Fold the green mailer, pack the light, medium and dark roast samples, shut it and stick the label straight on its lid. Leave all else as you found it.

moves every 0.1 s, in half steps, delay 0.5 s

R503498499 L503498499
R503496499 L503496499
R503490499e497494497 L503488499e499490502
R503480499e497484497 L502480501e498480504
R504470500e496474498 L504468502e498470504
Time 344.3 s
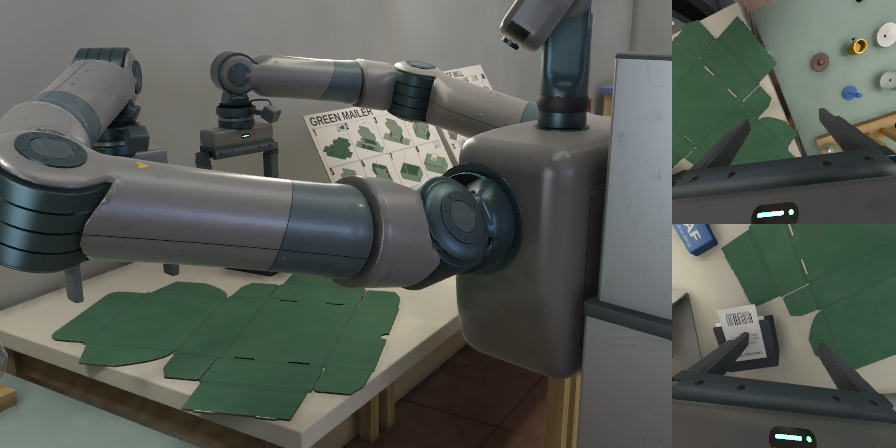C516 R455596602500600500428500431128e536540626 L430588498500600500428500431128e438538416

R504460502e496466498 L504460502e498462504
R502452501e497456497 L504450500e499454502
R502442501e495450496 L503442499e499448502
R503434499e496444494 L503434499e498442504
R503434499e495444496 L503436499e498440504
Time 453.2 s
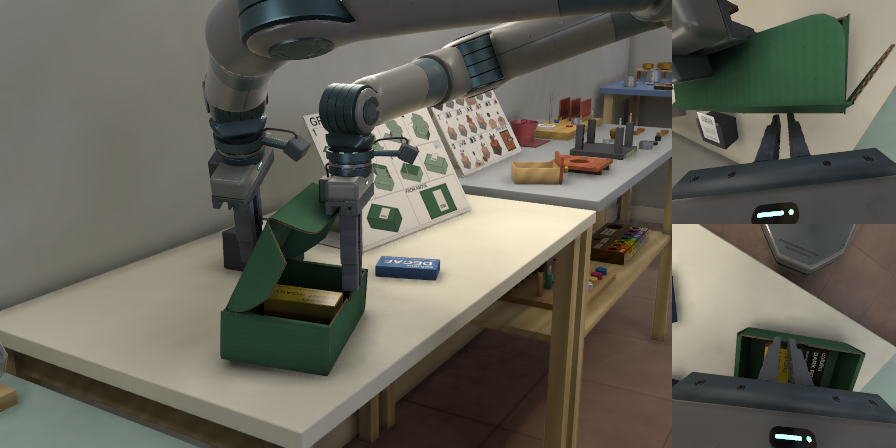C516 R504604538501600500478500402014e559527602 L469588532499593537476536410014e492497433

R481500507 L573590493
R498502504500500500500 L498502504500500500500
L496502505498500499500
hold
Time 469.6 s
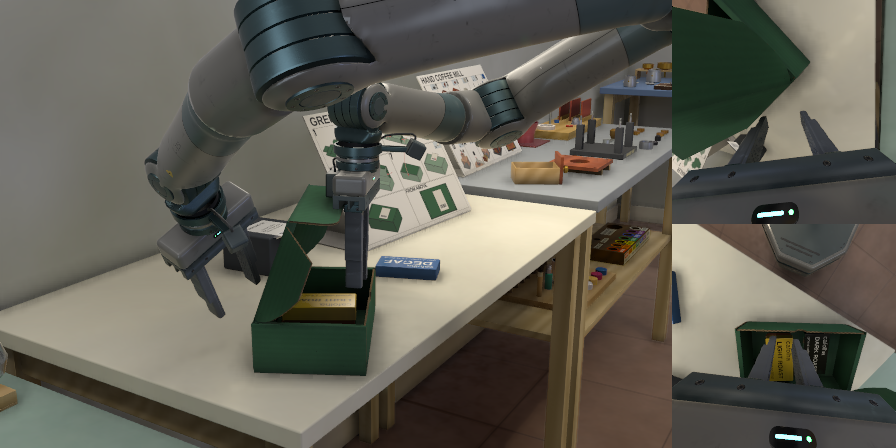C516 R507602539498600500480500402030e569547598 L461600521512582556433548444061e495505420

R490422594509454533500 L547418420478490530500e539452423
R475432581510450535500 L566438436476490533500e529466445
R453446560510450535500e560470558 L587470462475488537500e507480490
R434466538510450535500e544490533 L602498489475488537500
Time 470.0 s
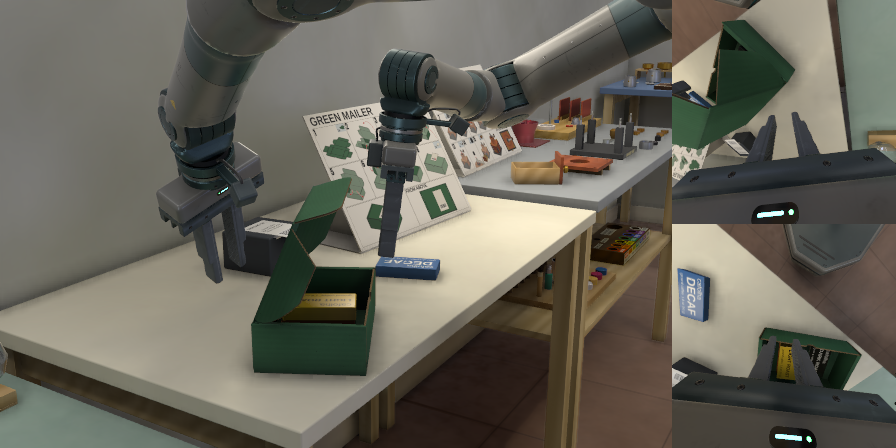C516 R518591548486599503496502400030e576540615 L462584508499587549430534438030e497485408

R426486517508456530500e524504515 L608520509475488537500
R432498505506466525500e511504505 L602526517478488534500
R457500498504480515500 L590524519482490529500
L572518515487492523500
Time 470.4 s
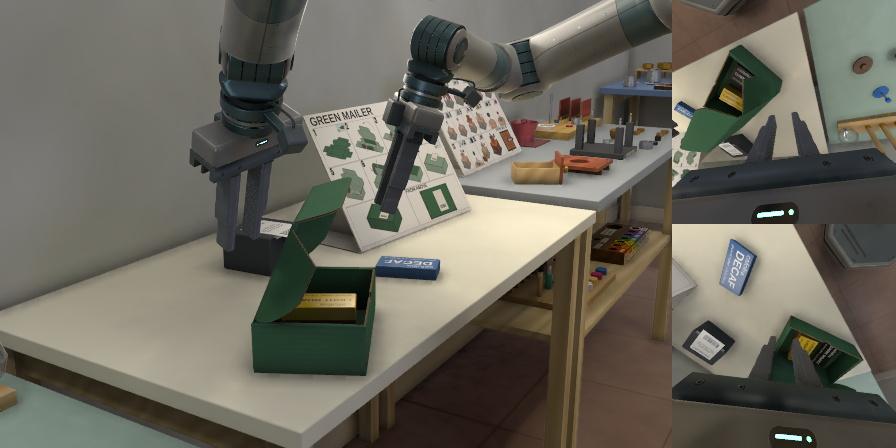C516 R517578564467594501522509403030e587531631 L469571494481591538429514431030e503475393

L544508509
L523502504
L507500499499500502500
hold
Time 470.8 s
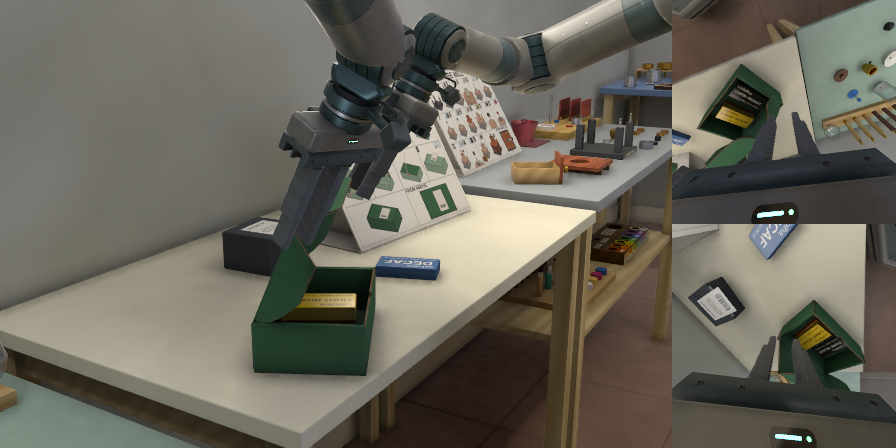C516 R507574569452588496543519412030e593529636 L485572492462589524433491427030e499476403

hold
R489522495498504504500 L488522501500502500500
R477544492498506505500 L477542503499506502500
R469560490498506505500 L469556506
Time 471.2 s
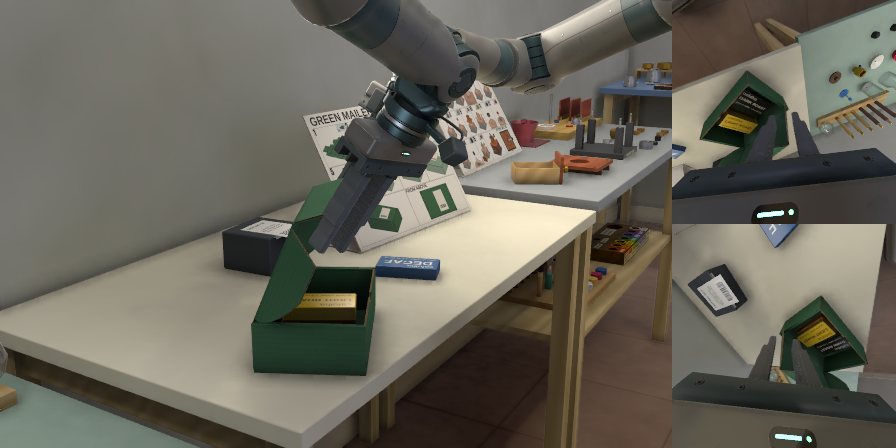C516 R503575568448585494547522415030e593529636 L496575495450585516438477425030e494481416

R468556492 L469554506
R478538495499502502500 L479536504e498518505
hold
hold
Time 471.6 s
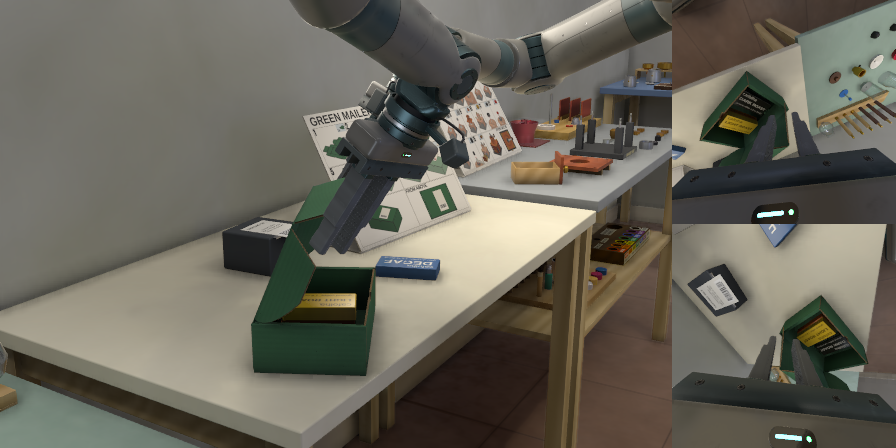C516 R502575568448585494547522414030e593530635 L496575495450585516438477425030e494482416

L502498501
hold
R502498501
hold
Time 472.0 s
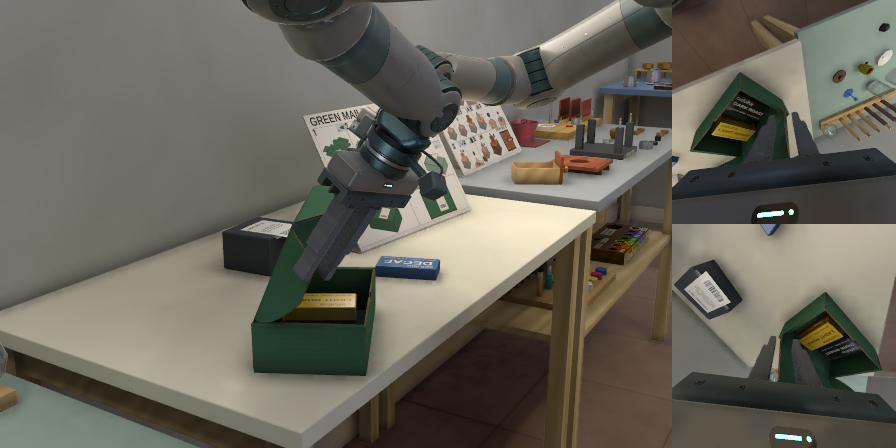C516 R497585567446584494544522413030e592536631 L490585496450585516436476427030e494488416

hold
R502496501
hold
R502496501
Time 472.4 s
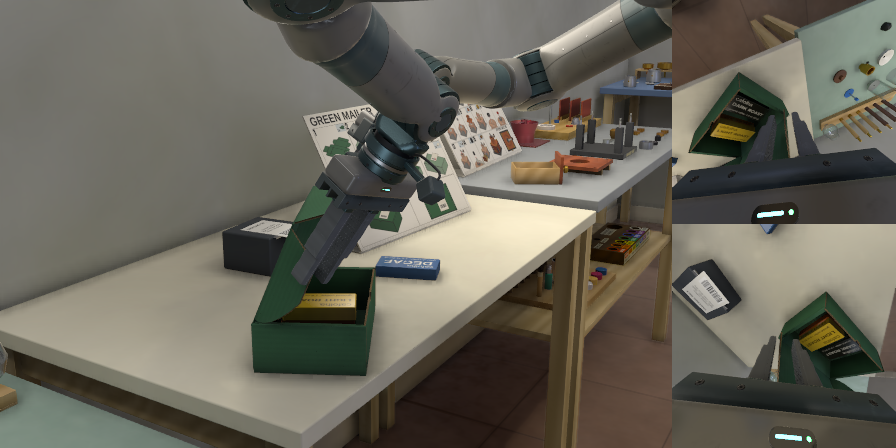C516 R497586567446584494544522413030e592536631 L490585496449585517436476427030e494487417

hold
hold
R502498501500500500470 L503498499500500500470
hold
hold
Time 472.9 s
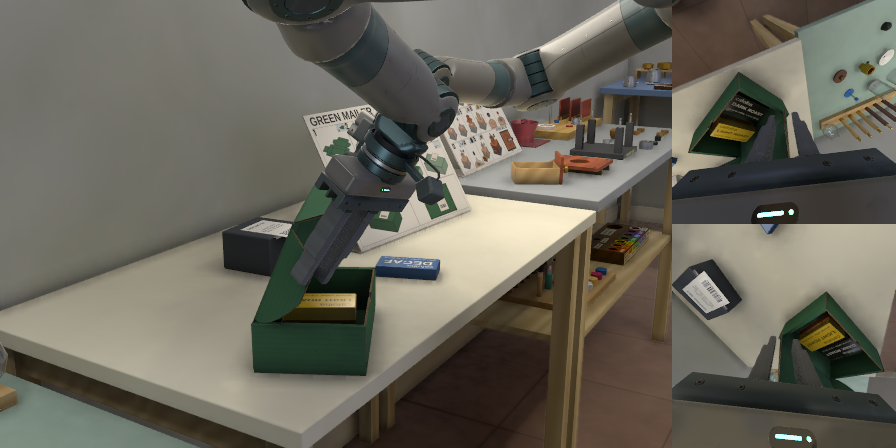C516 R496586567446584494544522413030e592536631 L489585496449585517436476427030e494487417

hold
R502498496497506501500 L502498505504492500500
R503500493494516499500 L503500512509478500500
R499500487488532501500 L496502523518464499500
R496502479481550503500 L486502531522454499500
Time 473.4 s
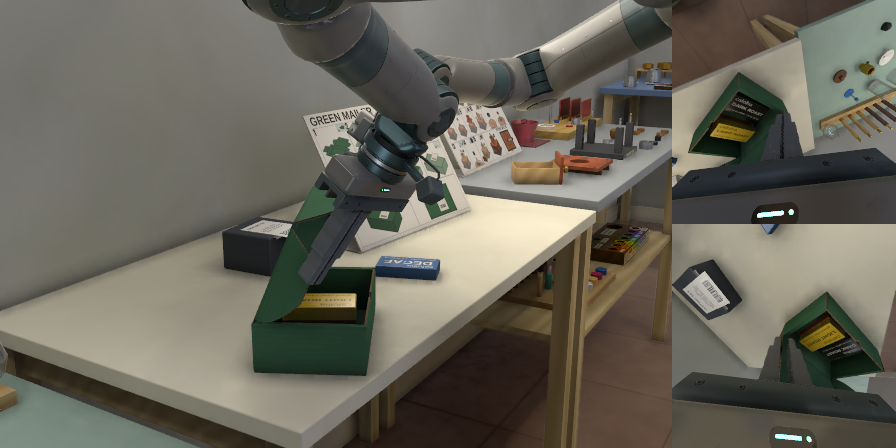C516 R496585567446584494543522413002e592536631 L489585496449585517436476427002e494487417

R493504473476564505500 L477502536525450498500e495536531
R487504470474574504500 L469502539527450499500e496534533
R485504469475570506500 L470504537526454501500e497534531
R486506474480558511500 L473504532523462504500
